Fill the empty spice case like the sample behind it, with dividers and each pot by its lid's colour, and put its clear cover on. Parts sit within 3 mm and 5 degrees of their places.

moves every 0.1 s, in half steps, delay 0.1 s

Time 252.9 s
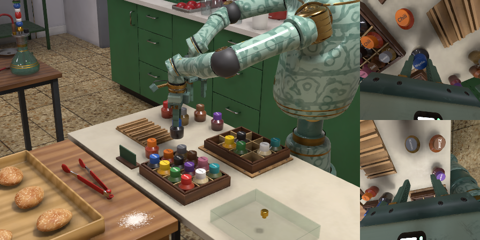C525 R514701733501600499578500562054e552629792 L500708686499600501516500599033e536630629

R440544567 L609490504499500498500
R457554547 L610500506
R480550524 L608502507
R493536506 L593502505
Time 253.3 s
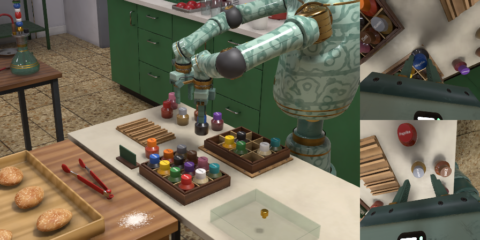C525 R503711747501600499578500562054e554635794 L523706687499600500516500599033e539629621

L565508502
L540516501
L519522501
L509518502
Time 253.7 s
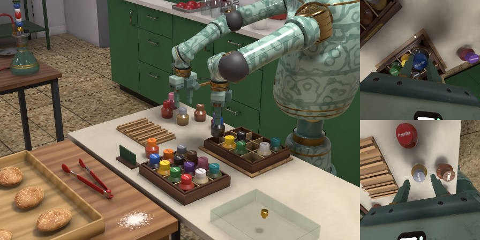C525 R502714747500600500578500562054e555637792 L535708687500600500516500599033e541631619

hold
hold
hold
R498514501 L500504500
R496528501 L500508500
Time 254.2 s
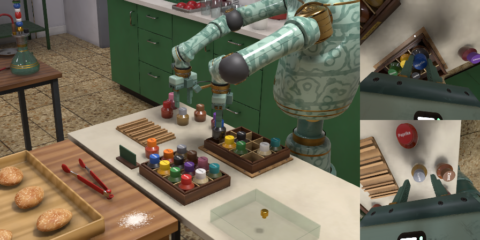C525 R502714747500600500578500562054e555637792 L536710687500600500516500599033e541632619

R498532499 L502512499
R499530498 L502516499
R502522499 L500522500
R502510499 L500526500
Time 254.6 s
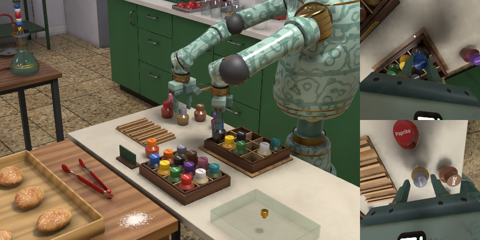C525 R501721747500600500578500562054e555641788 L536713687500600500516500599033e541634620

R500502500 L500530500
R500500500500500500460 L502532499
R500498500500500500460 L502524499
R502498499501500502460 L502512499
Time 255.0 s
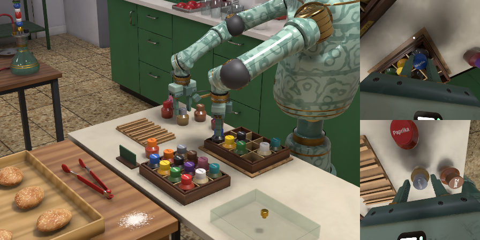C525 R501722747500600500578500562052e556642788 L536720687500600500516500599033e542638621

R502498499501500502490 L500504500
R500498500500500500490
R500498500500500500490
hold
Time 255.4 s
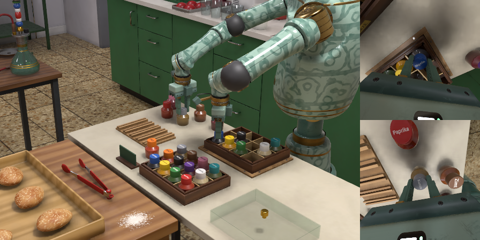C525 R501722747500600500579500562033e556642788 L536722687500600500516500599033e542639621

hold
hold
L500500500500500500511
hold
hold
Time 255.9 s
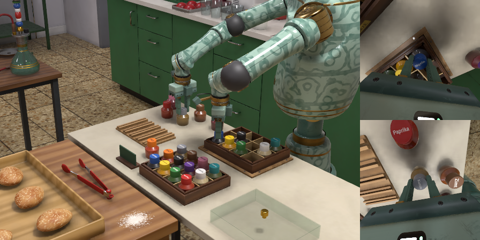C525 R501722747500600500578501562033e556642788 L536722687500600500516500599041e542639621

hold
R500492500 L502492499
R502478499 L502478499
R508458498 L498456501500500500511
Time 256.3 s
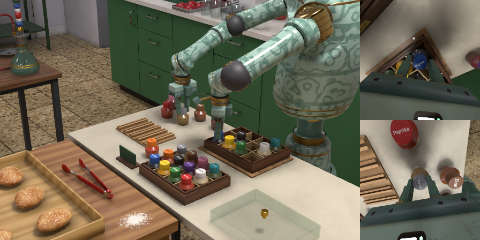C525 R501722747499600500578501562033e556642788 L536721687500600500516500599044e542639621

R514440492 L496432499
R528434482e489460526 L477430494
R544442471 L449446487
R557458459 L422468482
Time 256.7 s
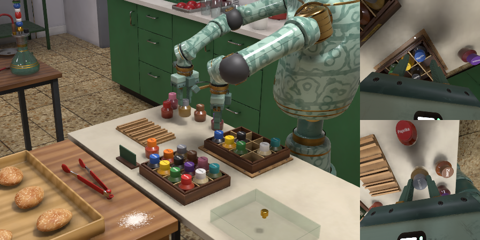C525 R505710744499600500578501562033e554635794 L534709687500600501516499599055e541631619

R566474452 L409486480
R573484450 L405496479
R577492447 L403498480
R575498448 L405500481
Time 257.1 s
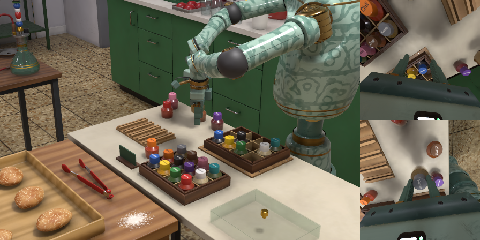C525 R518704735499600500578501562033e553631796 L514705682501600500516499599055e540628619

R575500448 L403500480
R575500448 L405498479
R577500447 L402498478
R573500450 L410512482
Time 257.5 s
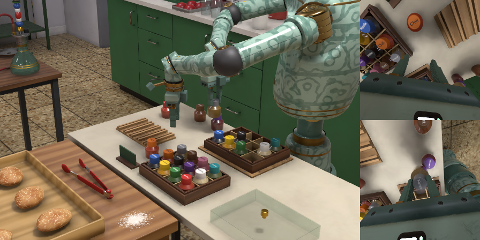C525 R535704723499600500578501562033e552631791 L493705678501600500516499599055e536628625

R571502451 L421532485
R569508451 L445542489
R564514455 L476542494
R552518464 L493530498
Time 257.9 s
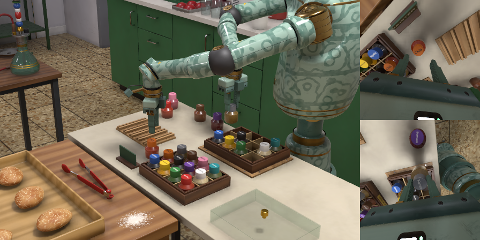C525 R550705712499600500579501562033e551632782 L476710674501600501516499599055e533633638

R531522479 L500514500
R514518492
R506508498
hold
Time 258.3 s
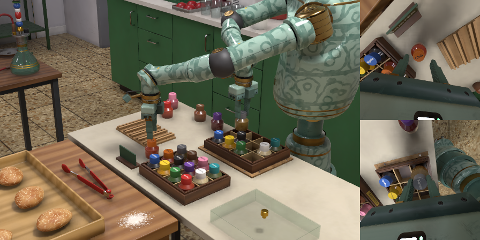C525 R558709706500600500578500562033e552636776 L475714674500600500516500599055e534635641

hold
R500502500 L501514496
R498508501 L500530492
R500512500 L501538496
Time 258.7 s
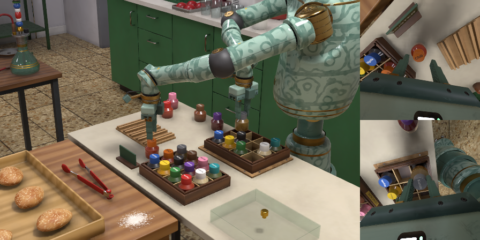C525 R558710706500600500578500562033e552636776 L475716673500600500516500599055e534636641

R500514500 L500534500
R500520500 L502522501
R502528501 L501510502
R502532501
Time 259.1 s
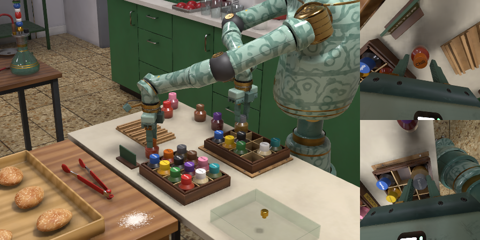C525 R558714706500600500578500562033e553639776 L475723673500600500516500599055e535640645

R502532499 L502500499501500502460
R500522500 L502498499500500500460
R500512500 L502498499500500500463
R500504500
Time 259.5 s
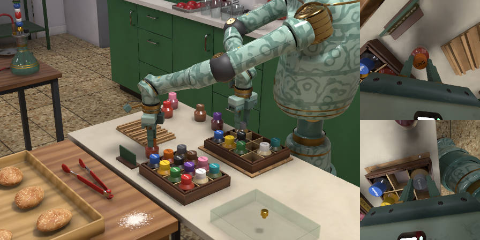C525 R558720706500600500578500562033e555643775 L475723673500600500516500599033e535640645

hold
hold
R502500499500500500510
hold
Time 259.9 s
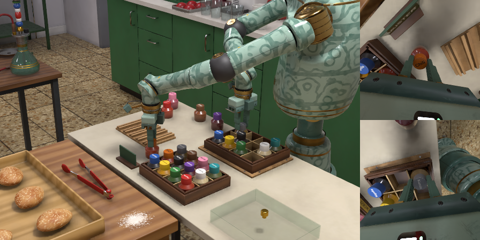C525 R558721706500600500578500562034e556644775 L475723673500600500516500599033e535640644

hold
R501498502
R501490502 L500488500
R500478500 L502470499
R501456502 L509446502
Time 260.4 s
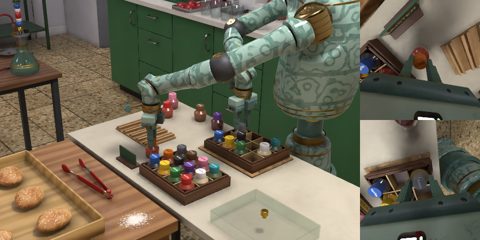C525 R558720706500600500578500562043e555643775 L475723673500600500516500599033e535639644

R502430506 L520418505e494450448
R504420520 L539408512
R506424544 L562418520499500498500
R507444569 L582438525
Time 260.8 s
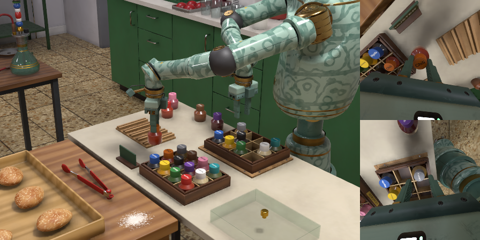C525 R558707708499600500578501562043e552634778 L479707674499600500516500599033e534630633

R508474589 L594458530
R509494599 L603478533
R510500601 L605492535
R510500603e535496602 L605496535
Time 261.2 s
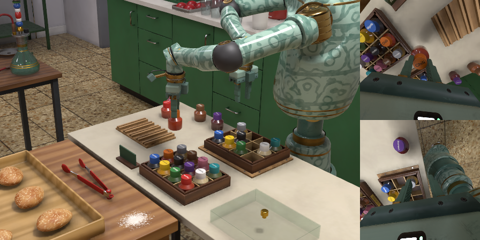C525 R560699726499600499578501562043e552627796 L499697681499600500516500599033e537624623

R510500603e545498602 L607500534
R512504601 L607500534
R512510601 L607500534
R512520592 L607502534
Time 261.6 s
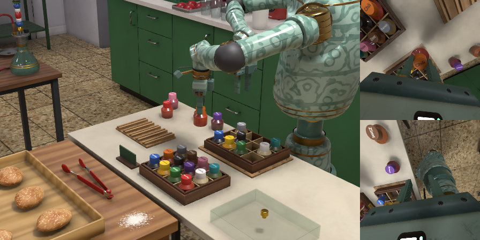C525 R562700748499600499578501562043e562626819 L522697688499600500516500599033e538624621

R509530576 L605502535
R506536552 L589520529
R501536527 L557550519
R500526508 L529562508
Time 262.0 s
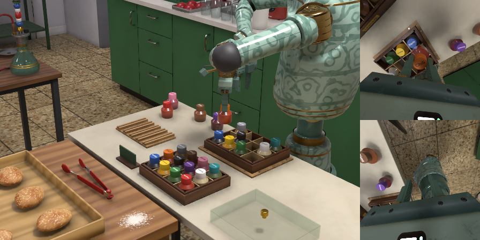C525 R564706765499600500578501562043e575628833 L543699695499600500516500599033e536627626

R500510500 L511550503
L504530501
L502512499
hold
